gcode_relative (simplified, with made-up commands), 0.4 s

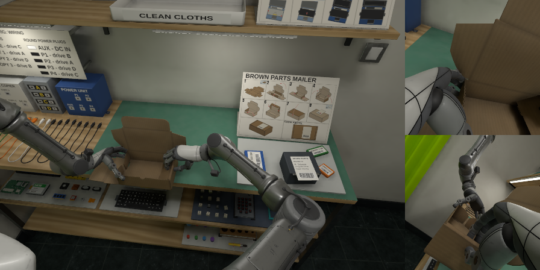R 632 -87 897, 1 49 -87, 1 87 49, 14, tips 18 43 128, 25 72 134, 7 74 133, -11 74 131. L 636 104 890, 5 -79 -62, -97 -20 17, 104, tips 7 22 126, 24 -126 124, 8 -128 129, -11 -119 129. Base. Camera 55 -270 1661, 71 8 -70, 11 -99 0

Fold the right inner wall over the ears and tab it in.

T1 G91 G1 X0.4 Y-1.0 Z-6.3 A-15.7 B0.2 C1.2 S14.0
T1 M100 (thumb) -0.7 -5.6 2.8
T1 M100 (index) 0.8 4.1 1.8
T1 M100 (middle) -0.2 1.1 1.1
T1 M100 (ring) 0.0 -1.4 0.0
T2 G91 G1 X0.4 Y0.7 Z-0.4
T2 M100 (thumb) -0.8 -0.9 -0.1
